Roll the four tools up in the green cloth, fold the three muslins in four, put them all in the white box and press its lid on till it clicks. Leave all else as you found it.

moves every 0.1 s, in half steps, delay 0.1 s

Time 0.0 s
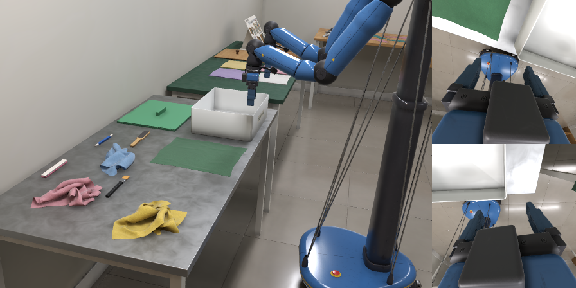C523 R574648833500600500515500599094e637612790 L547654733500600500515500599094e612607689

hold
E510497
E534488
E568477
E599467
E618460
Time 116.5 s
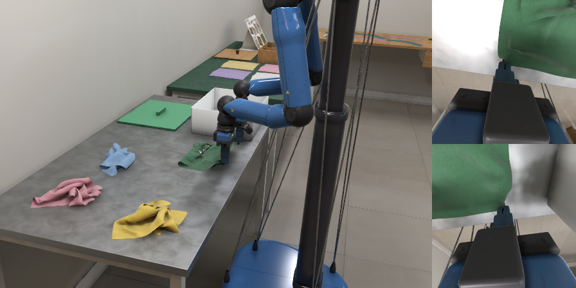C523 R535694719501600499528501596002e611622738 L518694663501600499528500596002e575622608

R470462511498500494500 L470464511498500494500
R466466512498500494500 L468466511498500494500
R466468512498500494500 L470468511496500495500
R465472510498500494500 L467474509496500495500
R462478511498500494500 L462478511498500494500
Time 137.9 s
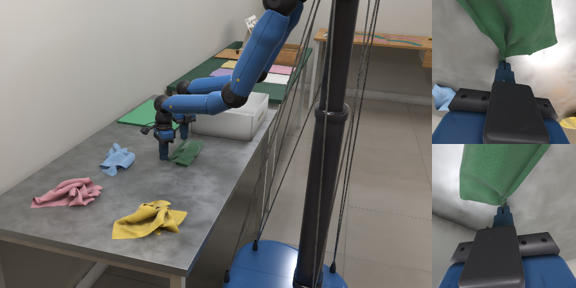C523 R473702739500600500412500452002e550620734 L456702681500600500548499412002e523620645

R500502515 L492504488500500500500
R500502515 L492502488
R500502513 L493500490
R501502510 L495500491
hold
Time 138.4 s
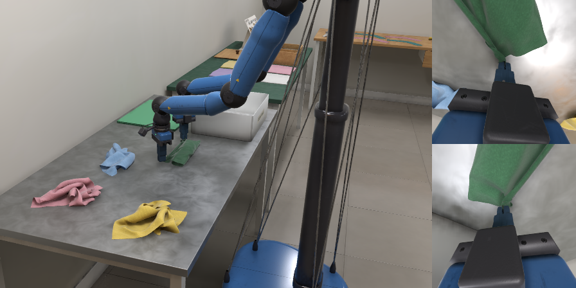C523 R473702741500600499412499452002e549620735 L455702679500600501548501412002e523619644

hold
hold
hold
hold
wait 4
R499502504506498498500 L497502497
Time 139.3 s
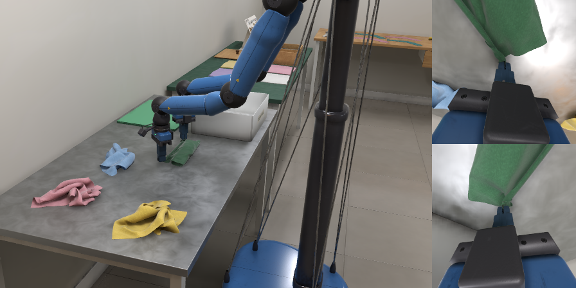C523 R473703741500600498412499452002e549620735 L454703679500600501548501412002e523619644

R497502503 L496504499
R495502504 L494504502496500501500
R497502503504500499510 L494502502496500501510
R499502502504500499507 L496500501496502501507
L498500499
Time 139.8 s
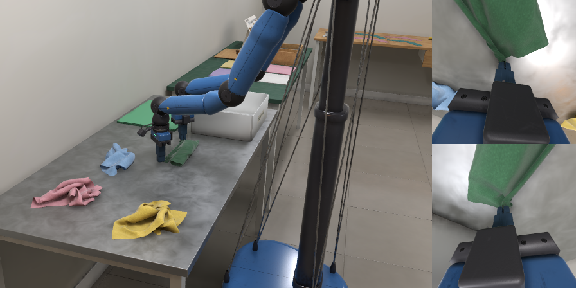C523 R472703741500600501412501452002e547619735 L454703680500600500548500412002e521619645

hold
hold
hold
hold
hold
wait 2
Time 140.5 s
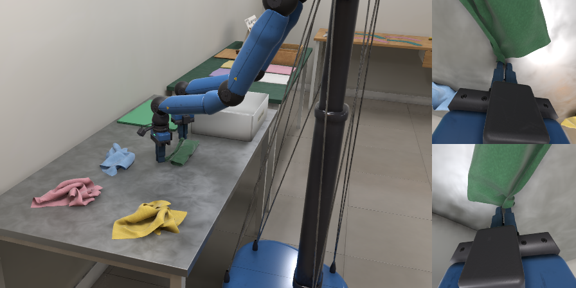C523 R472703741501600502413501452008e547619735 L453703679500600499548499412008e521618645

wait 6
R500500500500500500497
hold
hold
hold
R500498500500500500507
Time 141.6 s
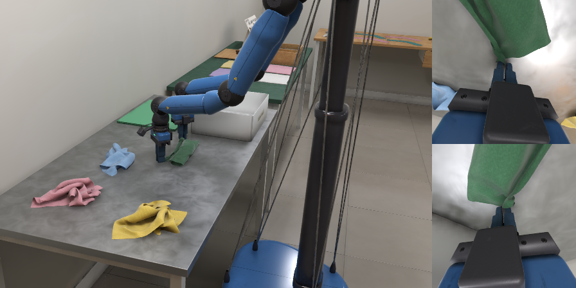C523 R472703741501600502413501452002e547619734 L453703679500600499548499412008e521618645

hold
R500500500
hold
hold
hold
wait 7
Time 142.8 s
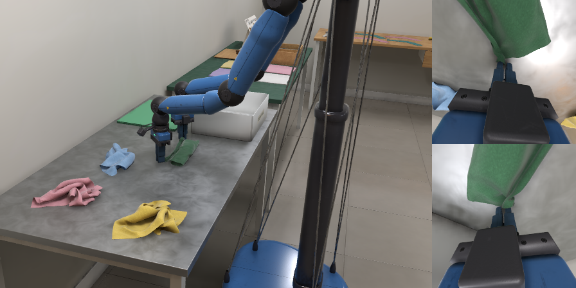C523 R472703741501600502413501452008e547619735 L453703679500600499548499412008e521618645

hold
hold
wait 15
R500498500501500502507 L500500500500500500507
hold
R500500500500500500500
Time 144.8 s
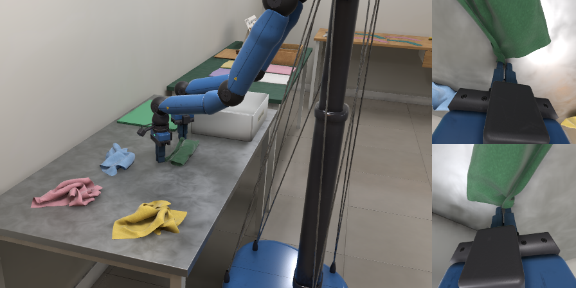C523 R472703741500600502412501452008e547619734 L453704679500600499547499412008e521618645

hold
R500500500500500500507 L500498500500500500507
hold
L500500500500498500500
R498498507500504500500 L495498497500496500500
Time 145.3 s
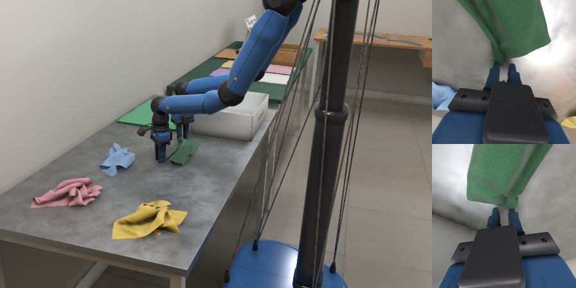C523 R472703741500600502413501452022e547619734 L453703679500600499548499412022e521618645

R496494514500508500500 L490496495500494500500
R494492514500510500500 L487492491500490500500
R493490512500512500508 L486490489500486500508
R498486507500516500500 L492486488500484500500
R502482499500520500516 L499482488500480500516
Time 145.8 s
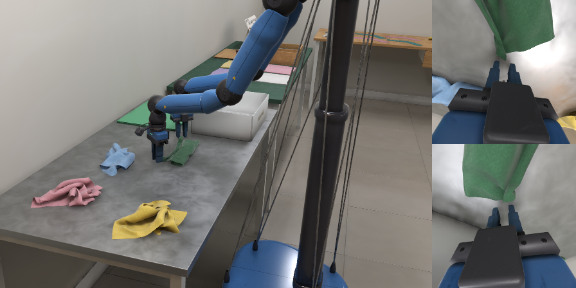C523 R470702745500600502408501460023e546618736 L450702677500600499556499417022e519618645

R507478494500522500500 L505478488500478500500
R508474491500522500508 L507474488501476502509
R510474491500524500500 L509474489501476502500
R512474490500526500508 L512474490500476500508
R514480490500526500500 L514480492499476498500
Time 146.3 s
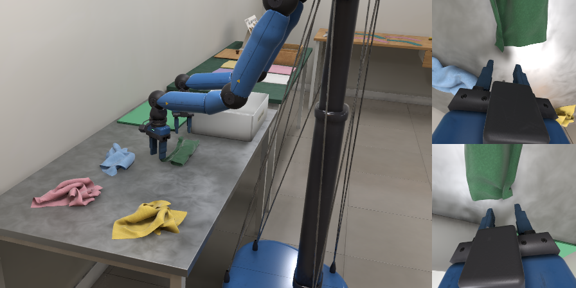C523 R472695743500600502402501481052e549620735 L452695674499600499573500431052e523620642

R516486489500524500506 L517486493500476500506
R519488488500524500500 L522488496500474500500
R527490486500528500507 L530488495500472500507
R531490485501528502500 L534490496500472500500
R535490484500528500507 L539492497500472500507
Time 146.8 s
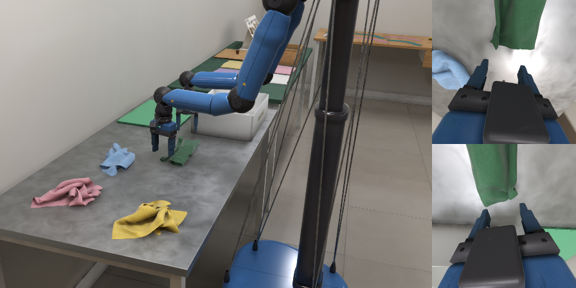C523 R478691739500600502400500507067e556622734 L458691673499600499588500452067e529622640

R533492484500526500500 L536492496500474500500
R527494486500522500506 L532494497500478500506
R522496489500514500500 L523496500500484500500
R513498494500508500500 L515498500500490500500
R505500496500506500500
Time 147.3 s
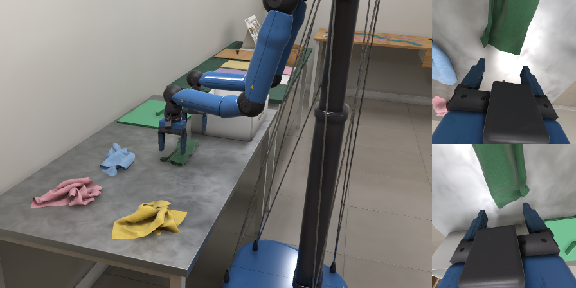C523 R485689736500600502403499526080e565624732 L466689672499600499596501471080e538625636

L502500499
hold
hold
R495508504498498501486 L501508504499500498486
R489518505498498499472 L501518510499500498472
R483524507498500499500 L501526516502500499500
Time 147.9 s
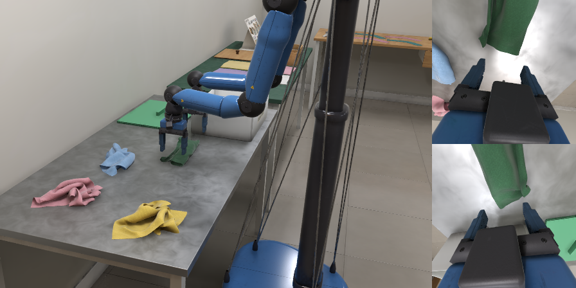C523 R485690736500600502404499527080e565625732 L467690672500600499596500472080e538625636

R482528509498502501461 L499530519502500499460
R486530508 L499528517502500499473
R489526505498500501489 L500526513502500499486
R494522502 L502524506
R498520501 L503520503
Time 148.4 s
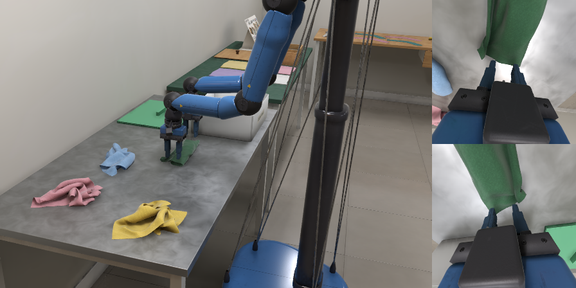C523 R481698738501600500404501528037e559623733 L467698677501600500596499472036e535624638

R500518500 L502518501
R500516500 L501516502
R498514501 L501512502
R500510500 L500508500
hold
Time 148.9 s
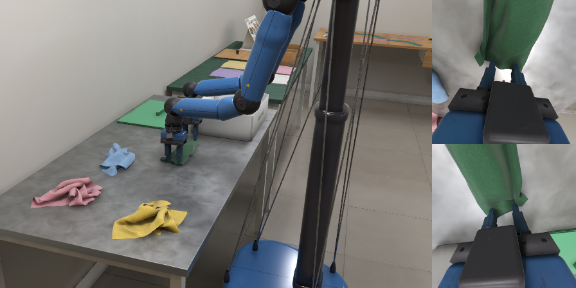C523 R481703738500600499404501528037e557623733 L467703677501600500596500472036e534624639

L500500500
hold
hold
hold
L500502500
R500502500 L500504500
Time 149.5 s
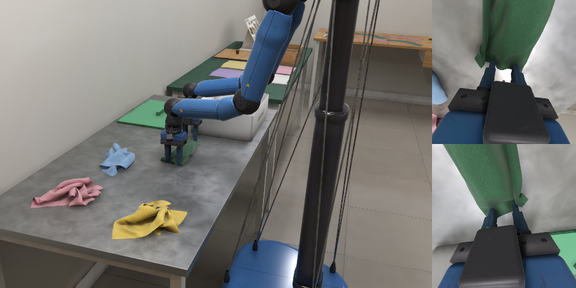C523 R481704738500600499404500528037e557623733 L467704677501600500596500472036e534624639

R500504500 L500504500
L502504499
R500502500 L502504499
R500504500 L500504500
R500504500 L500504500
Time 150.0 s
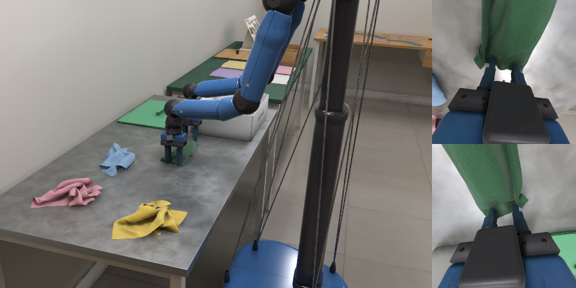C523 R481704738500600499404500528037e557622733 L467705677501600500596500472036e534623639

L500506500
R500504500 L500506500
R500504500500500500494 L501506498500500500494
hold
L500506500498500501494
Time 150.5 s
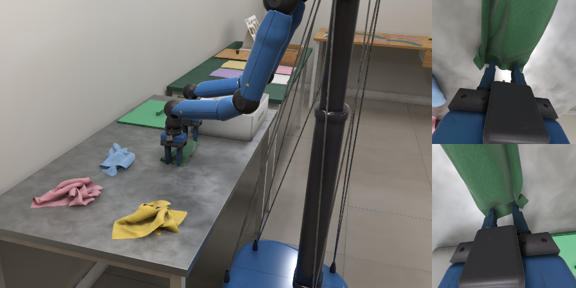C523 R481705738500600499404500528037e556622733 L467705677501600500596500472036e533623640

hold
L500504500500500500497
R498504501500500500497
hold
R500504500
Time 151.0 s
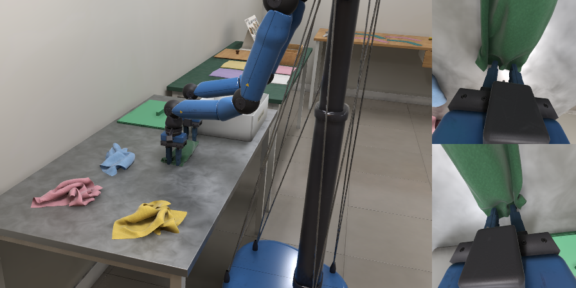C523 R481705738500600499404501528028e556622733 L467705677501600500596499472028e533623640

R500504500502500499496 L499504498500500500496
hold
R500504500501500502494 L500504500498500501494
hold
R500504500500500500493 L500504500500500500493
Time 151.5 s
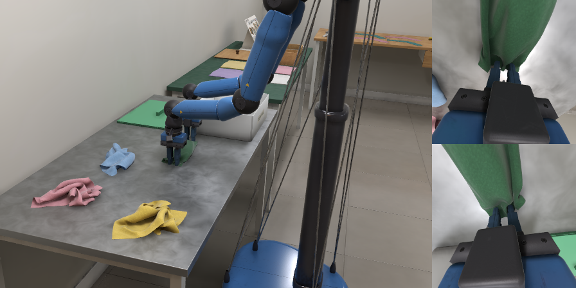C523 R481705738500600500404500528019e557622733 L467705677501600500596499472019e533623640

hold
R498504501500500500496 L501506498500500500496
hold
L501504498500500500497
hold
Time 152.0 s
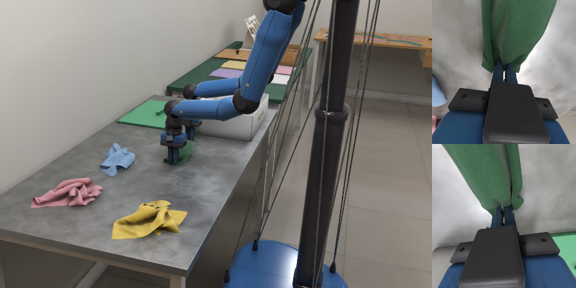C523 R481705738500600499404500528008e556622733 L467705677500600500596500472009e533623640

L502506499498500499495
hold
hold
hold
L501504498
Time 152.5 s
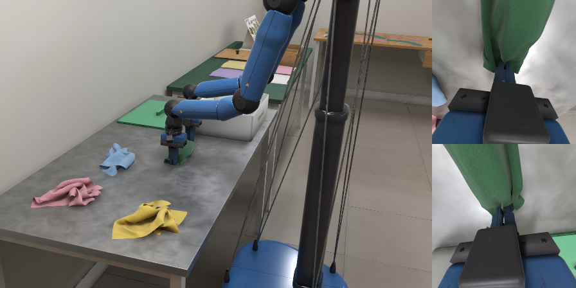C523 R481705738500600499404500528008e556622733 L467705677500600500596500472003e533623640

hold
L500506500
L500506500500500500500
hold
L501504498
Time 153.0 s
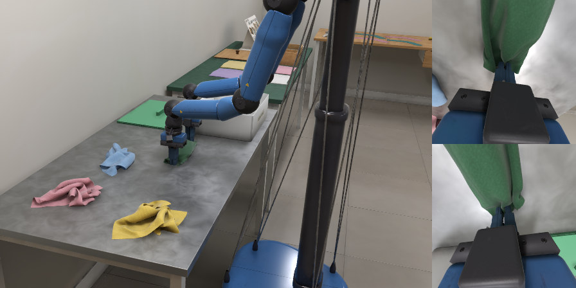C523 R481705738500600499404500528008e556622733 L467705677500600500596500472003e533623640

hold
hold
L502506499
hold
hold
hold
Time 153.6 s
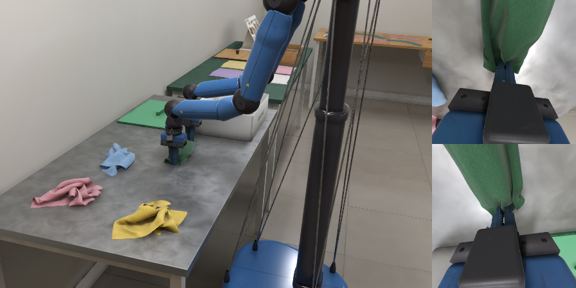C523 R481705738500600499404500528008e556622733 L467705677500600500596500472003e533623640

hold
L501504498
hold
hold
L500506500
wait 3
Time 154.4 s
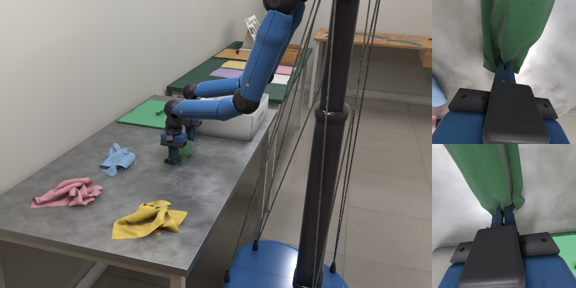C523 R481705738500600499404500528008e556622733 L467705677500600500596500472003e533623640

hold
L501504498
hold
hold
L500506500
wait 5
L501504498
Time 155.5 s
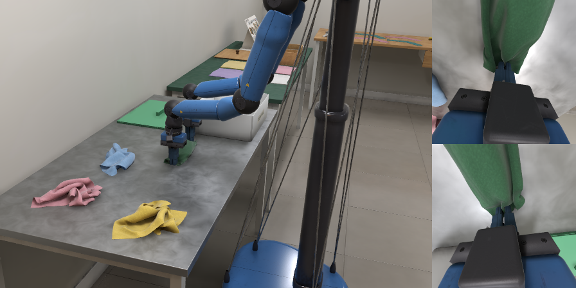C523 R481705738500600499404500528008e556622733 L467705677500600500596500472003e533623640

hold
hold
L502506499
hold
hold
hold
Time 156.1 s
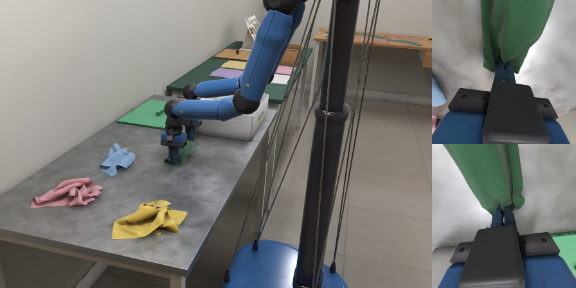C523 R481705738500600499404500528008e556622733 L467705677500600500596500472003e533623640

hold
hold
hold
hold
hold
hold
L499504498
hold
L502506499
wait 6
L499504498
hold
hold
L502506499
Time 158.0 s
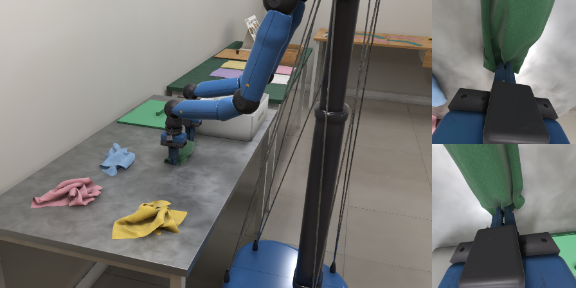C523 R481705738500600499404500528008e556622733 L467705677500600500596500472003e533623640

hold
hold
hold
hold
hold
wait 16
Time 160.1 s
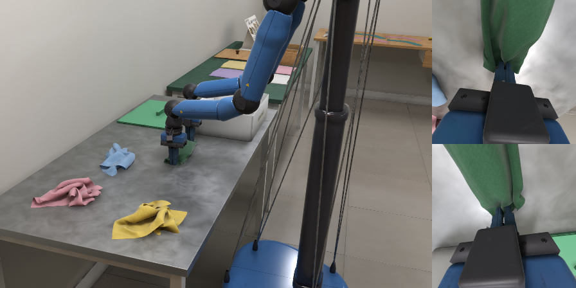C523 R481705738500600499404500528008e556622733 L467705677500600500596500472003e533623640

hold
hold
hold
hold
hold
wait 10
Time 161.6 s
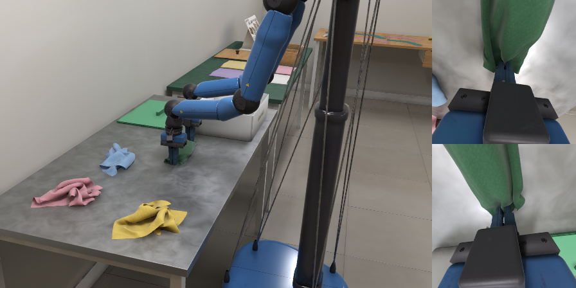C523 R481705738500600499404500528008e556622733 L467705677500600500596500472003e533623640

hold
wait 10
L500502500
R501500502 L500500500
R500494500502500499500 L498494501
R500490500 L498488501
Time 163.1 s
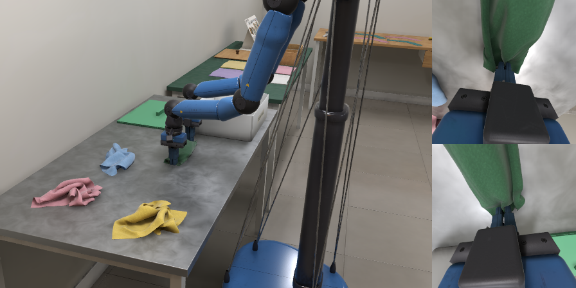C523 R481705738500600499404500528008e557622733 L467705677500600500596500472003e533623640

R500486500 L498486501
R502482499 L498482501500498500500
R502482499 L496480501
R500482500 L496482501
R498480501500500500495 L494480502
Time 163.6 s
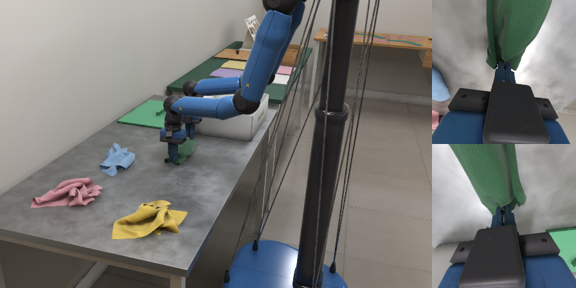C523 R481701738500600500404500528008e558623733 L466701677500600500596500472003e534623639

R498476501 L494476502
R500474500 L494474502
R498474501 L494472502
R498474501 L494474502
R498476501 L494478502
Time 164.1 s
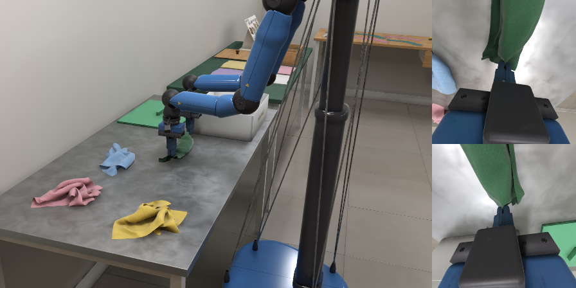C523 R480694738500600500404500528002e559623733 L465694678500600500596500472003e534623639

R498482501 L496482501
R498488501 L496488501
hold
L500498500
hold
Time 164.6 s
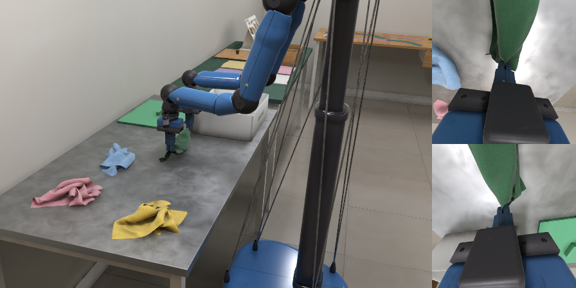C523 R480690738500600500404500528002e559623733 L463690678500600500596499472003e533623640

hold
hold
hold
hold
hold
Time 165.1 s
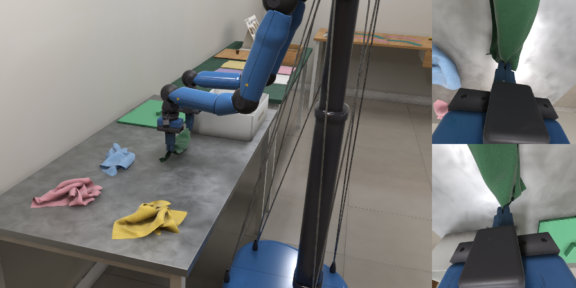C523 R480690738500600500404500528002e559623733 L464690678500600500596499472003e533623640

hold
hold
hold
hold
hold
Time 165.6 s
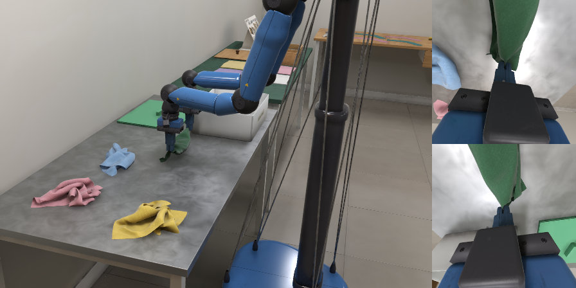C523 R480690738500600500404500528002e559623733 L464690678500600500596499472003e533623640

hold
hold
hold
hold
hold
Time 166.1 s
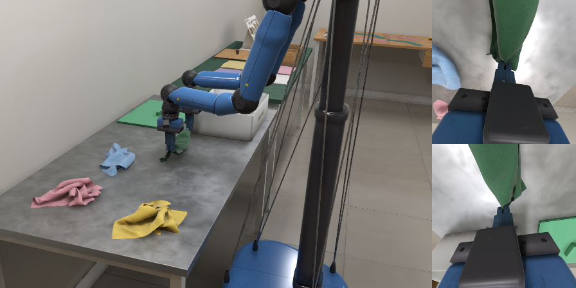C523 R480690738500600500404500528002e559623733 L464690678500600500596499472003e533623640

hold
hold
hold
hold
hold
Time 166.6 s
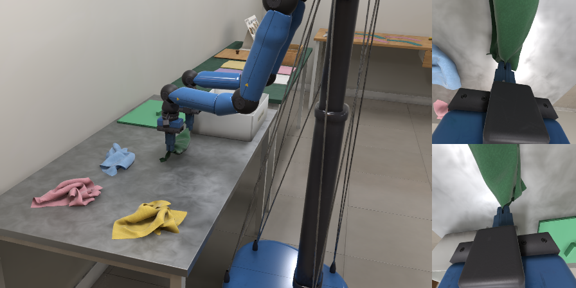C523 R480690738500600500404500528002e559623733 L464690678500600500596499472003e533623640

hold
hold
hold
hold
hold
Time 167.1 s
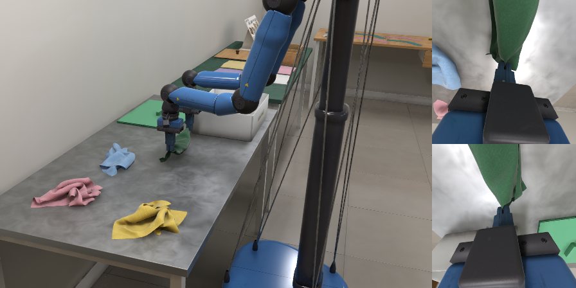C523 R480690738500600500404500528002e559623733 L464690678500600500596499472003e533623640

hold
hold
hold
hold
hold
hold
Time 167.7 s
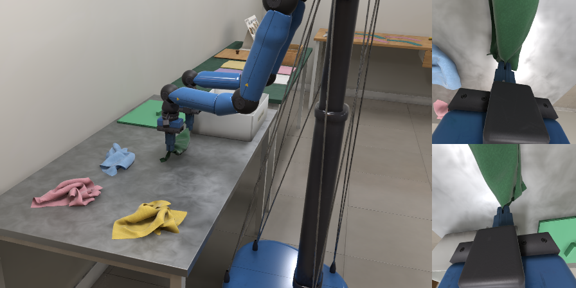C523 R480690738500600500404500528002e559623733 L464690678500600500596499472003e533623640

hold
hold
hold
hold
hold
